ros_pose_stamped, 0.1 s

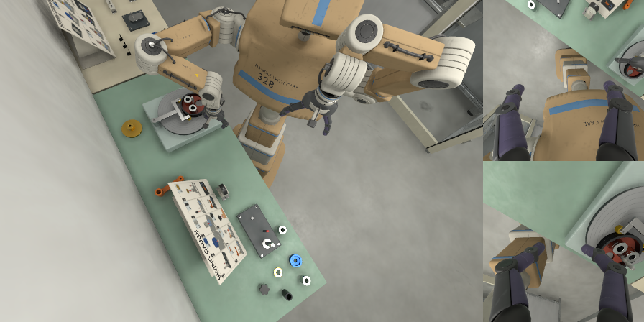R 235 -218 196, -9 0 -100, -7 -100 0, 60, tips 0 -39 146, 0 38 147. L 262 110 531, 0 0 -100, 0 -100 0, 126, tips 0 75 146, 0 -74 147. Base. Camera 663 4 1144, -31 -4 -95, -40 91 10
right_pose: {position: {x: 0.2350, y: -0.2180, z: 0.1958}, orientation: {x: 0.999, y: -0.033, z: -0.044, w: 0.000}}
right_gripper: {position: 0.0603}
right_thumb: {thumb_x: 0.0000, thumb_y: -0.0390, thumb_z: 0.1460}
right_index: {index_x: 0.0000, index_y: 0.0379, index_z: 0.1465}
left_pose: {position: {x: 0.2616, y: 0.1100, z: 0.5315}, orientation: {x: -1.000, y: 0.000, z: 0.001, w: 0.001}}
left_gripper: {position: 0.1261}
left_thumb: {thumb_x: 0.0000, thumb_y: 0.0745, thumb_z: 0.1460}
left_index: {index_x: 0.0000, index_y: -0.0740, index_z: 0.1466}
base: {forward: 0.0000, left: 0.0000, turn_left: 0.000}

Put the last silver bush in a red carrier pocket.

right_pose: {position: {x: 0.2352, y: -0.2169, z: 0.1960}, orientation: {x: 0.999, y: -0.033, z: -0.043, w: 0.000}}
right_gripper: {position: 0.0605}
right_thumb: {thumb_x: 0.0000, thumb_y: -0.0391, thumb_z: 0.1461}
right_index: {index_x: 0.0000, index_y: 0.0376, index_z: 0.1465}
left_pose: {position: {x: 0.2619, y: 0.1114, z: 0.5314}, orientation: {x: -1.000, y: 0.000, z: 0.001, w: 0.000}}
base: {forward: 0.0228, left: 0.0319, turn_left: 0.001}
